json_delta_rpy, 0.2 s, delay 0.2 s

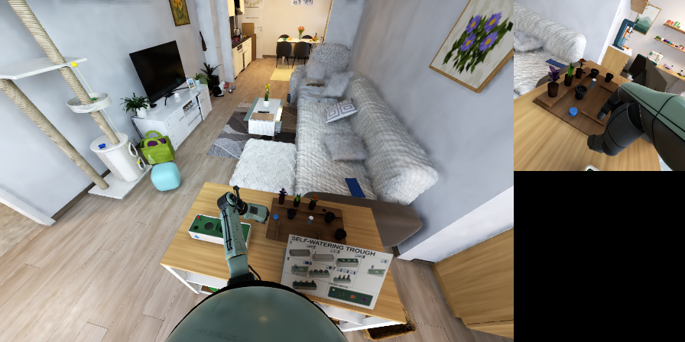R 634 -17 158, 23 -9 -97, -15 -99 6, 23, tips 19 27 149, 20 86 150, 8 52 89, -14 48 80. Base. Camera 139 0 995, 71 0 -70, 0 -100 0

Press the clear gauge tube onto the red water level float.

{"arm": {"position": {"x": 5.7, "y": -46.4, "z": 0.7}, "rotation": {"roll": 0.4, "pitch": 2.1, "yaw": 1.4}}}
